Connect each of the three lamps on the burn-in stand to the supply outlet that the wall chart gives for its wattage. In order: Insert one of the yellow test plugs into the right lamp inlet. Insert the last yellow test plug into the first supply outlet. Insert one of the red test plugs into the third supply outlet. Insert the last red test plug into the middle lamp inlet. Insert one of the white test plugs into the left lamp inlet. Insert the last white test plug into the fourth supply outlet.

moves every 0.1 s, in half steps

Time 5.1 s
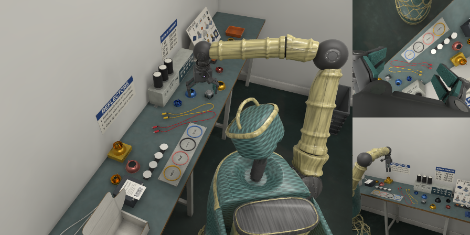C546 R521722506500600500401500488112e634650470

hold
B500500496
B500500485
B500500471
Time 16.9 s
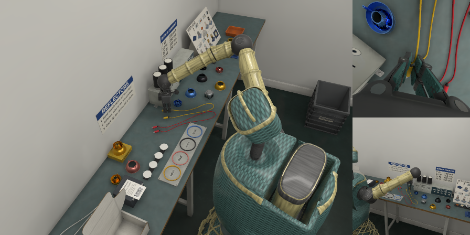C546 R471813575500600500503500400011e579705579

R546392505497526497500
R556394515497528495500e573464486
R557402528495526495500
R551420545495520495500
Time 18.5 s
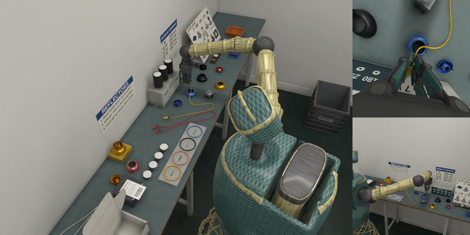C546 R504802631500600498459499409011e609713584

R496550516
R492534506
R493520503502500500500
R496508499
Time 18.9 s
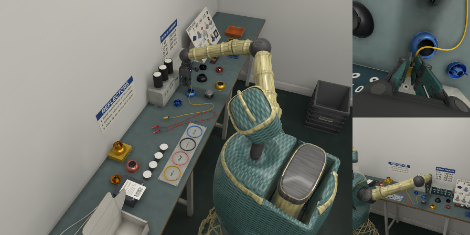C546 R503812634500600500458500409011e605715585

hold
hold
hold
R492500500
R484500500501500502500
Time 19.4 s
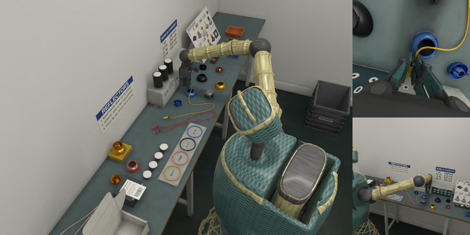C546 R503813634500600500458500409011e605715585

R475502502
R470502505503500505500
R470500505e481506504
R476498505
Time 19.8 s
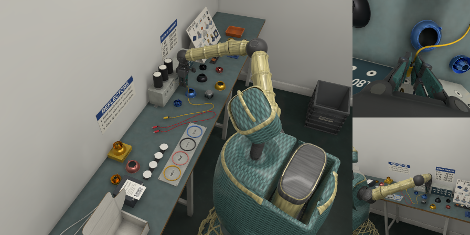C546 R498813635498600501458500409011e600716585

R482500506
R482498506
R482498506
R480498508
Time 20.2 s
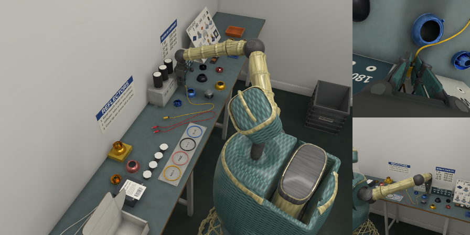C546 R494813637498600501458500409011e596716586

R482500508
R482500506
hold
hold
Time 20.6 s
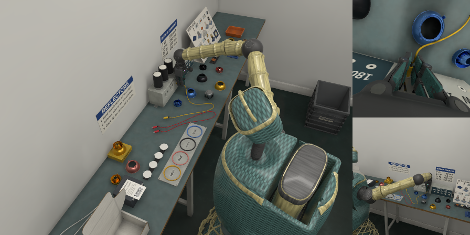C546 R493813637499600501457500409011e594716586

R494500501
R498500500
R499500498
R500500498
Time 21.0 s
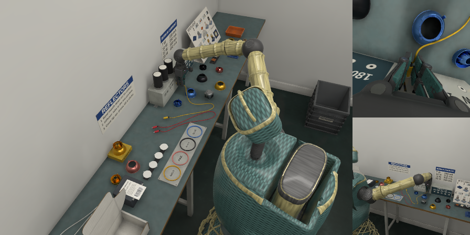C546 R493813637498600501457500410011e595716586

hold
R499500498500498502518
hold
R499500498500500500500
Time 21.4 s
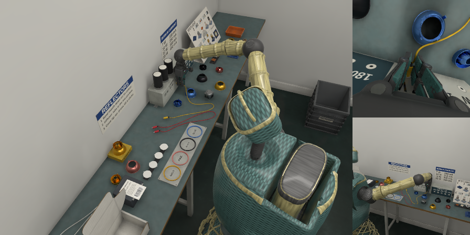C546 R493813637497600501458500409011e596716586

hold
hold
hold
R500496500
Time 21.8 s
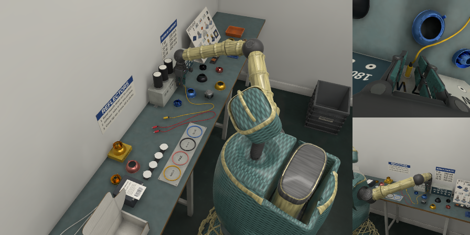C546 R493813637498600501458500409029e596716586

R503486497
R506474491500498500500
R509452479500496500500e528486494
R508434465502492500540
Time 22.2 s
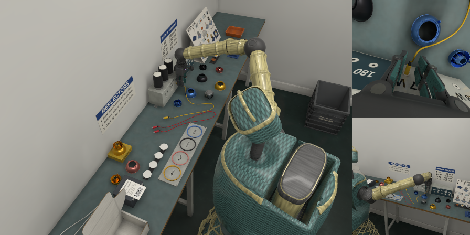C546 R494808635497600501459500409029e599714585

R502430439502484500540
R493434416500478500538
R480448399500472498500e518472486
R473464387500466498500e507478489
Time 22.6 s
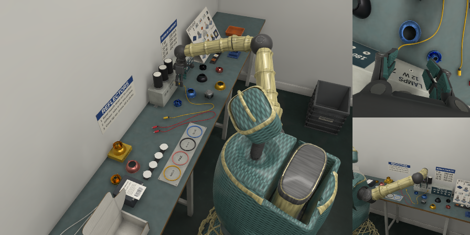C546 R493794619497600502473501404072e605707582

R470482380500466498500e496476489
R467494375500466498500e486478491
R463504376499466498500
R460512382497468497500
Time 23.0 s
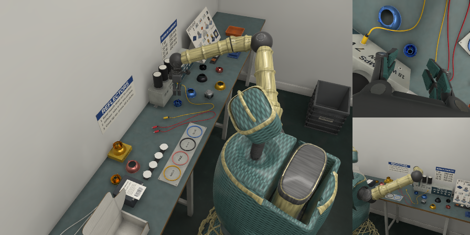C546 R486792593497600503498503400072e602702579

R452520390497468497500e444486493
R447526399497470497500e433494495
R447534420497474497500e431500496
R455540438497480497500e436506500
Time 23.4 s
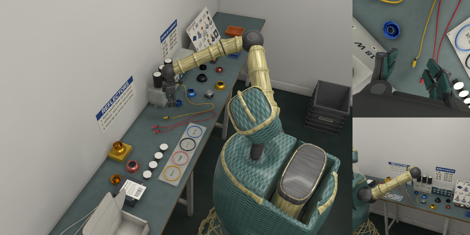C546 R476798572499600501520501402072e589699578

R470544460498488500500e454512504
R483544477498492501500e470516505
R492534490e485514505
R497520497e491508502
